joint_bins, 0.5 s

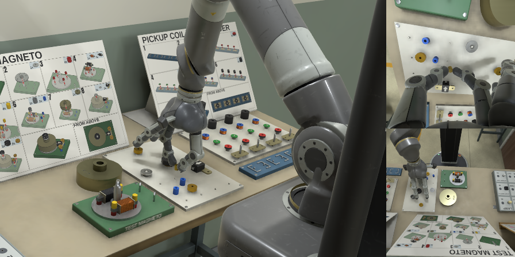R joints 0 43 -25 104 21 42 -60, 589 -180 46, 7 0 -100, 99 8 7, 8, tips 0 -17 175, 30 116 164, 0 15 178, -30 116 164. Torso joints 789. Camera -412 871 778, 62 -68 -40, -70 -71 11

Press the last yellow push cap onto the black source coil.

80 106 114 150 124 127 176 0 128 128 128 128 128 128 128 128 128 128 128 128 128
